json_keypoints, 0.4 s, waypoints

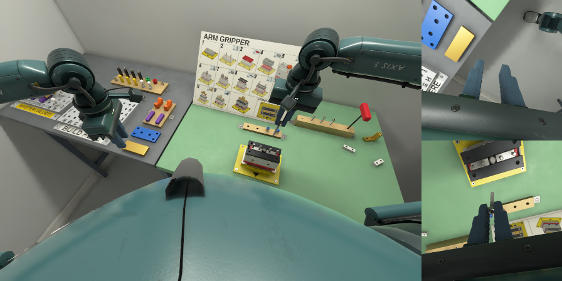R 410 -253 190, 1 0 -100, 47 88 0, 9. L 399 211 182, 0 0 -100, -100 -1 0, 24. Base. Head -6 55. Camera 101 -8 563, 57 -6 -82, -11 -99 0
{"right": {"points": [409.1, -252.7, 309.9, 403.4, -265.3, 189.9, 417.0, -240.0, 190.0]}, "left": {"points": [398.7, 210.3, 301.7, 376.6, 210.4, 181.7, 420.7, 210.7, 181.7]}, "base": [0.0, 0.0, 0.000], "head": [-0.108, 0.958]}

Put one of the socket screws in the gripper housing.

{"right": {"points": [366.1, -261.0, 296.8, 364.6, -271.3, 176.8, 369.1, -251.5, 176.8]}, "left": {"points": [398.7, 210.2, 301.6, 376.7, 210.5, 181.6, 420.8, 210.7, 181.6]}, "base": [0.1, -0.1, 0.000], "head": [-0.108, 0.957]}
